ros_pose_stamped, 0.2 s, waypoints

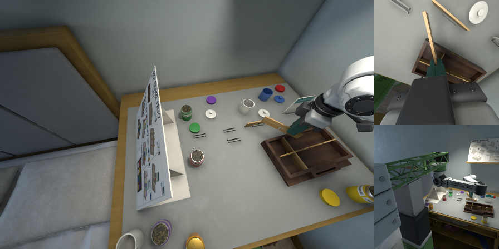R 650 -247 140, 0 1 -100, 68 -73 -1, 4. Base. Head -12 58. Camera 510 181 541, 52 -11 -85, -21 -98 0
pose: {position: {x: 0.6502, y: -0.2468, z: 0.1402}, orientation: {x: -0.931, y: -0.365, z: 0.000, w: 0.003}}
gripper: {position: 0.0040}
base: {forward: 0.0000, left: 0.0000, turn_left: 0.000}
head: {pan: -0.208, tilt: 1.012}

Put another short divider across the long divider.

pose: {position: {x: 0.6276, y: -0.2718, z: 0.1410}, orientation: {x: -0.958, y: -0.287, z: 0.002, w: -0.001}}
gripper: {position: 0.0000}
base: {forward: 0.0001, left: 0.0000, turn_left: 0.000}
